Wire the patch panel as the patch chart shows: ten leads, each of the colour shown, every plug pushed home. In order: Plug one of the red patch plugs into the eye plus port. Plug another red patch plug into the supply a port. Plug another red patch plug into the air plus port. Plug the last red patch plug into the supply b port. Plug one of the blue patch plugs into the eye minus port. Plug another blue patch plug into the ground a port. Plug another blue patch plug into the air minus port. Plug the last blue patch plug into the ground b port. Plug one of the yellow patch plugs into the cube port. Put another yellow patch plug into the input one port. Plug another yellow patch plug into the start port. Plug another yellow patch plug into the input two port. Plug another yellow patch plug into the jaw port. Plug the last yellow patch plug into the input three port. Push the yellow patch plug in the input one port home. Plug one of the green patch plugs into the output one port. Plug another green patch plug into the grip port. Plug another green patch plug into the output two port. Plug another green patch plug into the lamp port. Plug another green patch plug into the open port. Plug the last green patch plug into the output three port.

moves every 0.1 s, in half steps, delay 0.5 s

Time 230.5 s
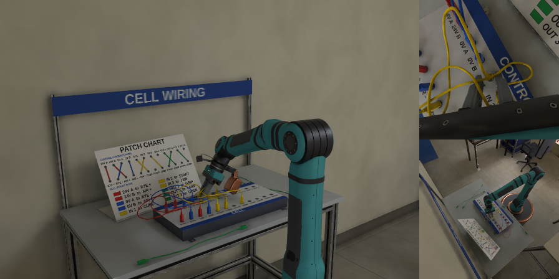C514 R483659638453587484467500595013

hold
hold
hold
hold
R501502498
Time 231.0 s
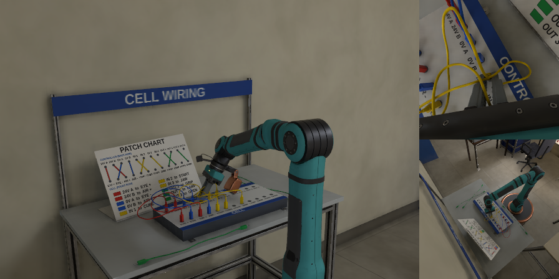C514 R483659638453587484467500594011

R501504498
R499508497
R499512497
R499512497
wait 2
R499502497
R499496497
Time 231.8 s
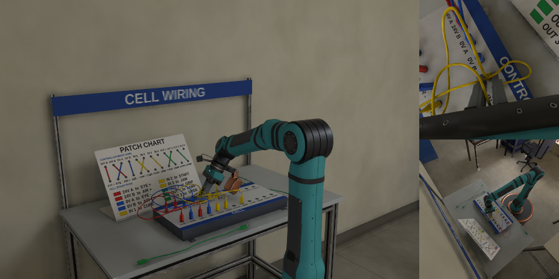C514 R483660638452586484467500595011

hold
R499494497
hold
hold
R501496498502500501515
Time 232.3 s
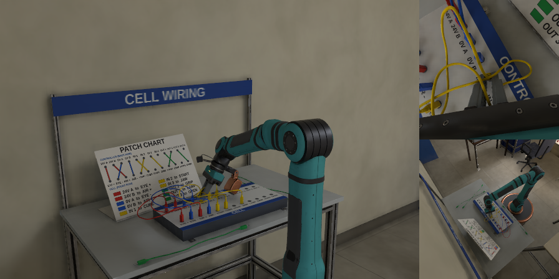C514 R483660638453586483467500594011

R501498498502500501512
hold
hold
hold
hold
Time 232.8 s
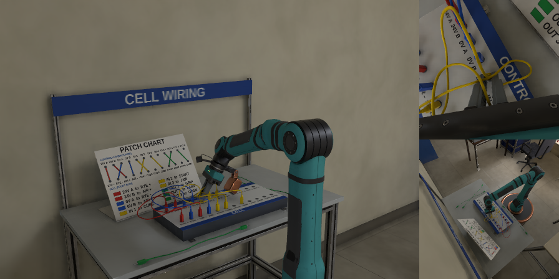C514 R482659638453587484467500594023

hold
hold
R511486502
R523474505
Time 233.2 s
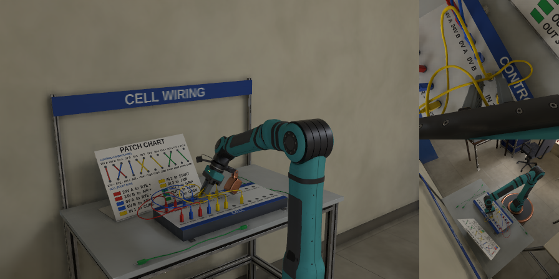C514 R483660638453587484467499594023

R532456508
R537442509
R542418512
R547398515
R553380516
R566372519498502499500
R586386525501508494500
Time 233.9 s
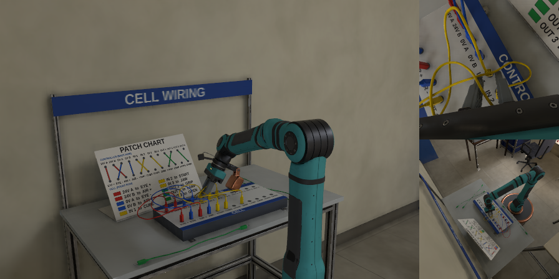C514 R486655639453587484467499594023

R609408532503514488500
R632438537506522478500
R646462538506526471500
R654482536506530464500
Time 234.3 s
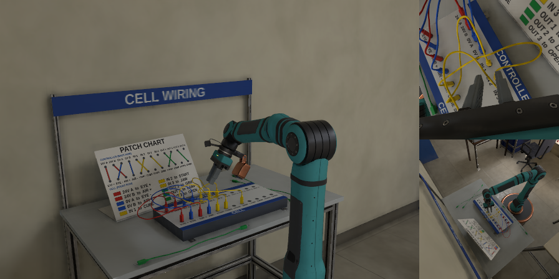C514 R495636642453587484468499595023

R658494536504532460500
R661498536504532455500
R664500535502532452500
R665500533501532449500
